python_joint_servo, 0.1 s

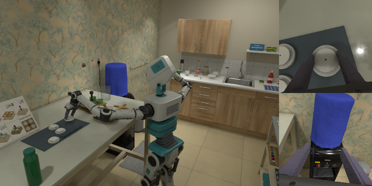R joints 104 74 -65 98 -99 63 17, 599 -394 1331, 90 16 -40, 18 -98 0, 74. L joints 113 74 -94 63 -94 80 2, 543 642 1136, 48 12 -87, 24 -97 -1, 56. Torso joints 396. Base. Camera -993 1274 1920, 68 -65 -34, -69 -73 2
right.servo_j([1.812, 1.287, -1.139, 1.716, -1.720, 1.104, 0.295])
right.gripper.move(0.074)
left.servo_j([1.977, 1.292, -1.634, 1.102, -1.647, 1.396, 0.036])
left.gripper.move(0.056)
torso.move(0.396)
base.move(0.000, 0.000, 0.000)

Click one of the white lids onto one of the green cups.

right.servo_j([1.812, 1.288, -1.139, 1.716, -1.719, 1.103, 0.294])
left.servo_j([1.989, 1.275, -1.605, 1.202, -1.634, 1.440, 0.070])
left.gripper.move(0.046)
